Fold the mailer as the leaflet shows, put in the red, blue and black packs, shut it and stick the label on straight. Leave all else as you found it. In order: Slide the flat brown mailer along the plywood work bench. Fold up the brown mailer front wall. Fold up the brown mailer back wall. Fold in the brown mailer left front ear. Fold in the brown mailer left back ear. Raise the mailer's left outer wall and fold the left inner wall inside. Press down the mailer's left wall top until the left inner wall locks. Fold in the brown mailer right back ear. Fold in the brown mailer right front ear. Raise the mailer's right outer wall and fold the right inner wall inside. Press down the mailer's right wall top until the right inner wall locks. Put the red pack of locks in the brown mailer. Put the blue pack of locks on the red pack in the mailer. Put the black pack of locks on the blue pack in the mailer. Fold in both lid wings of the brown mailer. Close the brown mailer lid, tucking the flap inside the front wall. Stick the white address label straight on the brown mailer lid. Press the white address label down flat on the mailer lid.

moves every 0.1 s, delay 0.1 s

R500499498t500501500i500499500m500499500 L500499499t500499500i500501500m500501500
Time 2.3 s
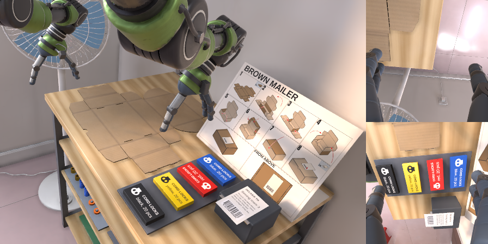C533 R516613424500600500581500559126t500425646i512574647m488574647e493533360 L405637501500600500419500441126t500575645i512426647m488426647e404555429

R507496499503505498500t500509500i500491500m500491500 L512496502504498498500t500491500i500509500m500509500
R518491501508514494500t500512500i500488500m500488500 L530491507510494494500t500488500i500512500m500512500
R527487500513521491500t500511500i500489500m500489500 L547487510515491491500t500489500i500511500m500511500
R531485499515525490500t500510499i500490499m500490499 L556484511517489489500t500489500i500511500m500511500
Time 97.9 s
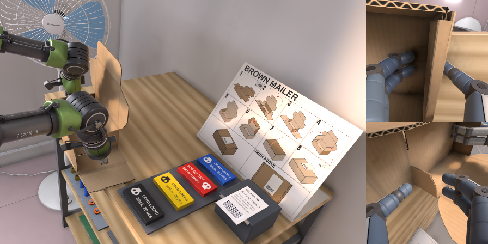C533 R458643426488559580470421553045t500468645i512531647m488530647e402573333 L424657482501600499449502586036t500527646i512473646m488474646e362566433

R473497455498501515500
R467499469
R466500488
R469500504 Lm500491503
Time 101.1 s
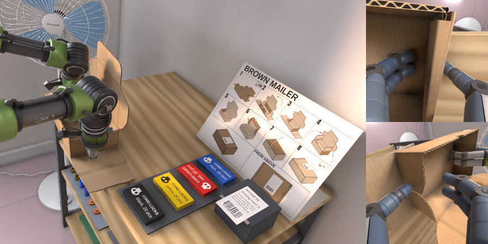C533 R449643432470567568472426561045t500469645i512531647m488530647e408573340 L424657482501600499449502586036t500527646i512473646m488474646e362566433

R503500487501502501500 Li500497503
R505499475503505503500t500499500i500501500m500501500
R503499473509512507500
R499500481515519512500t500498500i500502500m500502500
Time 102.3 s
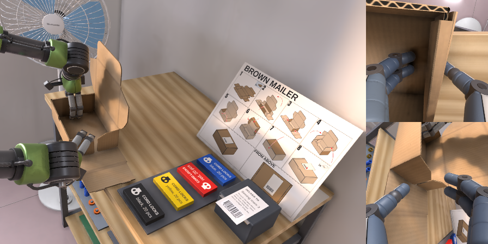C533 R448644418510526596538410521053t500464645i512535647m488534647e390572324 L424657482501600499449502586036t500527646i512474647m488473647e362566433

R492520476509530522500
R490524474508529521500t500498500i500502500m500502500 Lm500491503
R486528471506527521500
R482530469503525521500t500498500i500502500m500502500
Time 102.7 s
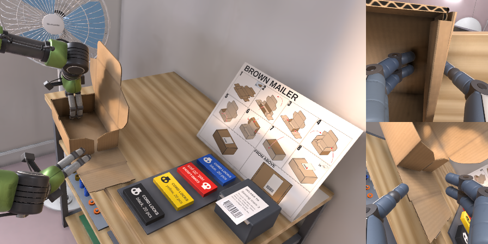C533 R445651410538521590562422492056t500463645i512536647m488537647e384570319 L424657482501600499449502586037t500527646i512474647m488473647e362566433

R481533471501521519500m500501500 Lm500492502
R482537475500517515500
R490542486500510510500
R499544495
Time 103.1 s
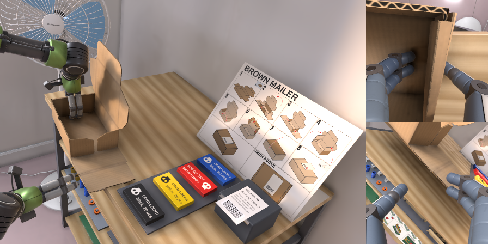C533 R439663400553528580573437474059t500461645i512537647m488538647e381569315 L424657482501600499449502586037t500527646i512474647m488473647e362566433

R508533504 Lm500493502
R514519509
R518507512499500500500
R519502513
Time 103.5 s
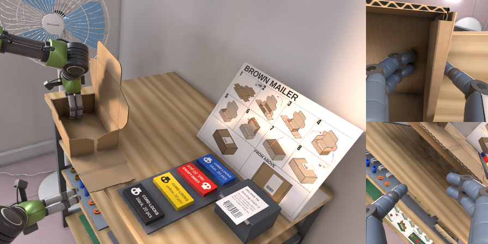C533 R442673401554530579574439472059t500461645i512537647m488538647e390572323 L424657482501600499449502586037t500527646i512474647m488473647e362566432

R516497510498500501500
R510493506498500502500
R505484502496500503500
R502475500494499503500 Lm500494502
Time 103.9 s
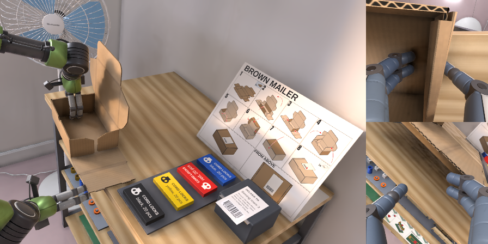C533 R447672404554532578575439473059t500461645i512537647m488538647e393573325 L424657482501600499449502586037t500527646i512474647m488473647e362566433

R501466499489494502500i500501500
R502461499486488499500
R504460501488481493500i500502500
R506462504492475486500i500503500
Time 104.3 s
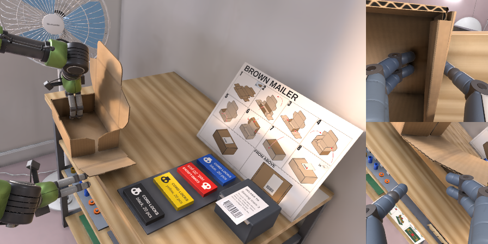C533 R447661403546542578577438487058t500461645i512536646m488538647e384570319 L424657482501600499449502586037t500527646i512474647m488473647e362566433

R505464510497471481500
R503467516499469480500i500504500
R500470523500468479500 Lm500495502
R498473528500468480500t500499501i500505501m500501500
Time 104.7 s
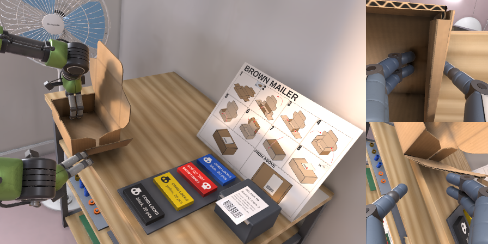C533 R448649407527539588562423515059t500461645i512537646m488538647e381570319 L425657482501600499449502586037t500527646i512474647m488473647e362566433

R496476533501469480500
R495479533501471482500t500499500
R496486525500480487500
R498493513500489493500i500502500
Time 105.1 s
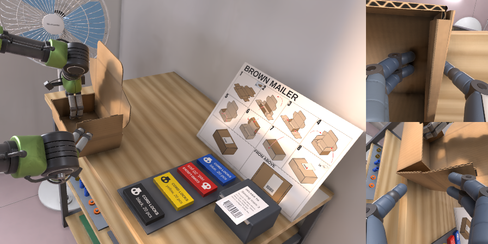C533 R446641417503535594535412532062t500460646i512540647m488538647e387572322 L425657482501600499449502586037t500527646i512474647m488473647e362566433

hold
Ri500501499
R500500501i500500499 Lm500496502
hold
Ri500499500
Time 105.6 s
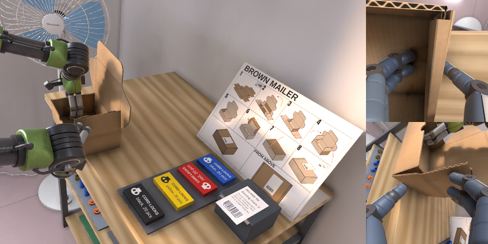C533 R446639419498535594529411534062t500460645i512541646m488538647e390572323 L425657482501600499449502586037t500527646i512474647m488473647e362566433

R500500503499499499500t500498500i500501500m500503500
R500498511496490492500
R500497521492480485500t500496500i500504500m500505500 Li500495502
R501496527487475480500
R500497528483474480500t500499500i500502500m500501500 Lm500496502
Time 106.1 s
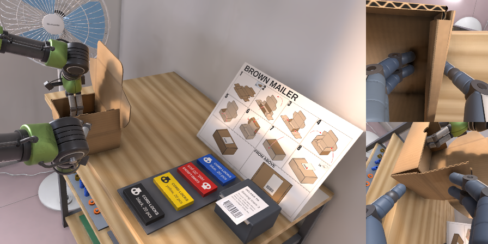C533 R446639422492539592519410540066t500458645i512541646m488541647e392573325 L425657482501600499449502586036t500527646i512474647m488473647e362566433

R499500526478477481500
R497503525474481482500t500503500i500498501m500497500
R497507522471484482500t500507500i500495501m500495500
R497511519470487482500t500515498i500488500m500489499 Li500494502m500496502
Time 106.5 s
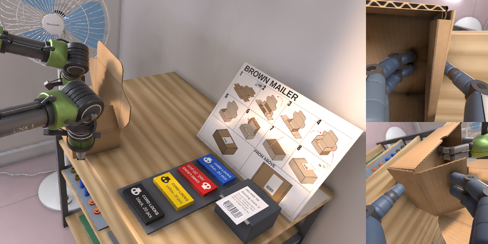C533 R445639430479562575486422561068t500457645i512542646m488542647e402573333 L425657482501600499449502586036t500527646i512474647m488474647e362566432

R498514515470489483500t500524495i500481497m500481497 L496505498
R498516511472491484500t500526493i500477496m500479496 L496499498
R499515508475492485500t500494502i500499501m500502501 L497489498m500497502
R499514507479493487500t500490504i500504502m500505502 L497476498
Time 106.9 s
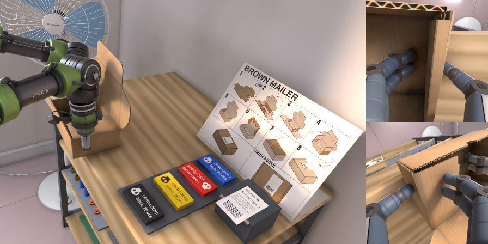C533 R445644434485587546463452580035t500475642i512528645m488527645e409572347 L424657482501600499449501586037t500527646i512473647m488473647e362566432

R499514503483495489500t500485505i500508503m500509503 L497451501i500501500m500500499
R499513500487496492500t500498501i500501501m500502501 L496433503500500500500t500499500i500504499m500503499
R500512498490497494500t500503500m500499501 L497437502498500498500i500505498m500503498
R500512497492497495500t500505499i500499500m500501500 L499452500494499495500m500503499
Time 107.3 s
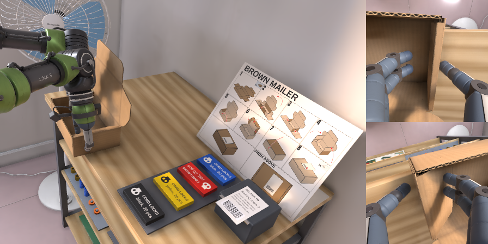C533 R446649437494597525453475585050t500466646i512533647m488533647e411569358 L424644482500600500449500586039t500527646i512470648m488472648e357569430

R501511497493497496500t500502499i500498499m500499499 L502469497486497490500i500503499
R501511496493498497500t500505499i500494499m500495499 L504479496478496484500t500499500i500501500
R502508496494499497500t500504499m500494499 L506485494469495477500i500501500m500501500
R501506496494500497500t500504499 L509488492463494471500
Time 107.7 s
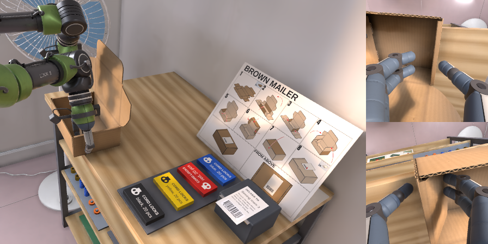C533 R446652436498599516449485585044t500470645i512531646m488532646e412568364 L424630482510599486448517584035t500526646i512474647m488474647e353569430

R501504497494500496500t500504499i500495499m500495499 L512491489459493467500i500501500m500501500
R501503497494500496500t500504499i500495499m500495499 L514492486457493465500t500499500
R501503497494500495500 L517494483458493466500i500502500m500501500
R501502497494500496500t500504500i500496500m500496500 L519495482462493469500i500501500
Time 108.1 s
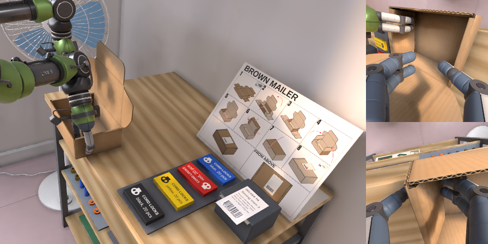C533 R447654435502600509448493585035t500475644i512527646m488527646e413566367 L429627477543573447457568559033t500525646i512475647m488475647e350569436

R501502497494500496500t500504500i500495500m500495500 L522497479469494475500t500496499i500503499m500503499
R502502496494500497500t500505499 L524498476476495481500t500499500i500501500m500501500
R501502496495500497500t500506499i500494499m500494499 L530500470485497488500m500501500
R502501495496500497500t500507498i500494499m500493499 L536503463
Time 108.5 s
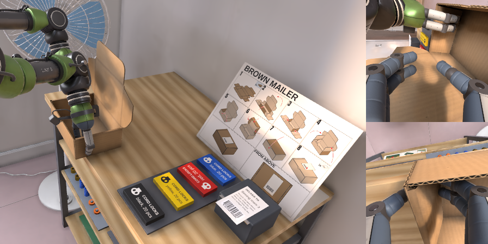C533 R447655434507600502448502585027t500479644i512523646m488523646e413564372 L436625470564531429480595523029t500523645i512477646m488477646e351568441

Rt500507499i500493499m500493499 L545507453t500501500
R501501495t500508498i500493499m500492499 L550511446
R502501495t500509497i500492498m500491498 L546514447
R502501495t500510497i500491498m500490498 L537514455
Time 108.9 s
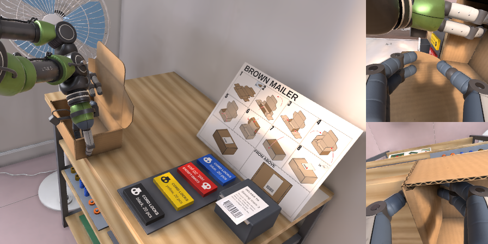C533 R448655433509600498448506585024t500481644i512521646m488522646e413564373 L450627456566522428485597517030t500524645i512477647m488477647e355567439

R502501495t500511496i500490497m500490497 L525512468
R502501496t500512496i500490497m500489497 L515510479
R502500496t500512496i500489497m500489497 L506507489
R501500496t500513495m500488497 L502503494
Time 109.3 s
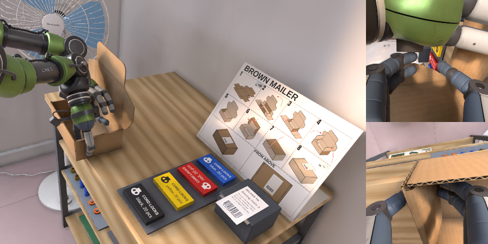C533 R448655432509600499448506585022t500481644i512520646m488521646e413564372 L460631443566522428485597517030t500524645i512477647m488477647e360566436

R501500496
Rt500515494i500488496m500487496
hold
Rt500516494i500487496m500486496
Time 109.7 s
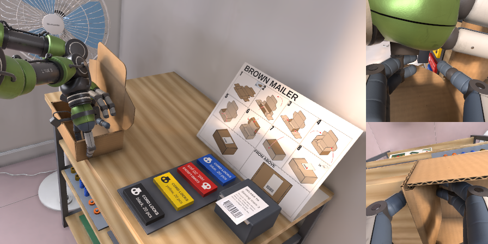C533 R449655431509600498448506585021t500481644i512520646m488520646e413565371 L461632442566523428485597517030t500524645i512477647m488477647e360566436

Rt500518493i500486496
Rt500518492i500485495m500485495
hold
Rt500520492i500485495m500484495
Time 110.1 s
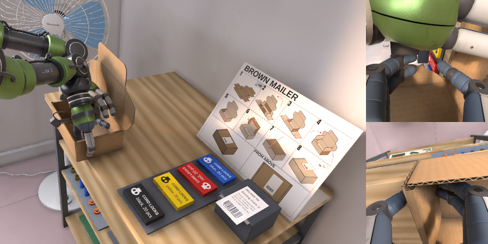C533 R449655431509600498448506585020t500482644i512519646m488519646e413565371 L461632442566523428485597517030t500524645i512477647m488477647e360566436

Rt500520491i500485494m500484494 L499499499
Rt500520491i500485494m500484494
Rt500519491i500484494m500484494
Rm500484494 L499499499
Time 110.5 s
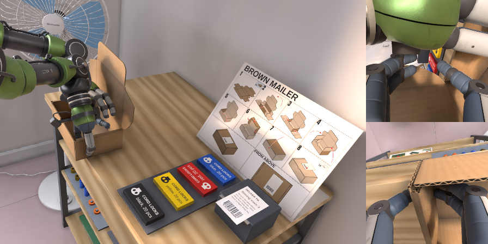C533 R449655431509600498448506585008t500489642i512514644m488514644e413565371 L461632442566523428485597517030t500524645i512477647m488477647e360566436

Rt500515493i500486495m500485494
Rt500516493m500484494 L499499499
Rt500517492i500485494
Rt500518491i500484494m500483493
hold
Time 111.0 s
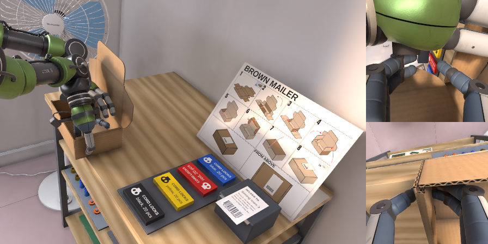C533 R449655431509600498448506585004t500491641i512511644m488512644e413564371 L461632442566523428485597517030t500524645i512477647m488477647e360566436

hold
hold
hold
Rt500519490i500483492m500482492
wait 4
R499499498
hold
hold
R500499498
hold
hold
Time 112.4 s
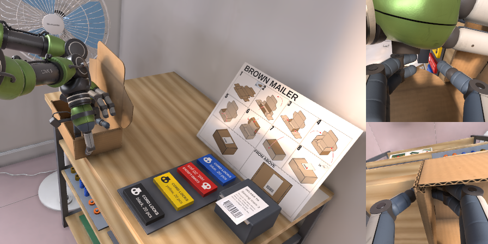C533 R449655431509600498448506585003t500491642i512511645m488512644e413565371 L461632442566523428485597517030t500524645i512477647m488477647e360566436

hold
Rt500514494i500487494m500486494 L502502499500499500500
Rt500508498i500491497m500490497 L504505499
Rt500505499i500494498m500493498 L504507499
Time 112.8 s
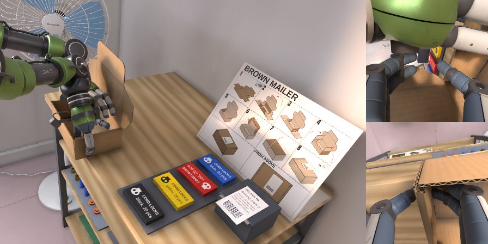C533 R449655431509600498448506585004t500490642i512511645m488512644e413565371 L461633442566523429485597517030t500524645i512477647m488477647e360566436

Rt500503499i500496498m500495498 L502507499
Rt500502500i500497499m500496499 L500508499
Rt500501500i500498499m500497499 L499509498
Rt500502500 L499508499
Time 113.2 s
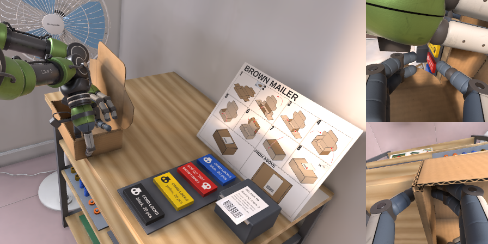C533 R449655431509600498448506585006t500489643i512511645m488512645e413565371 L462635442566522429485597516028t500522645i512477647m488477647e363565437

Ri500498500 L500507499t500504501
L500505499t500507502
Rt500502500i500499500m500497499 Lt500509503
Lt500512503
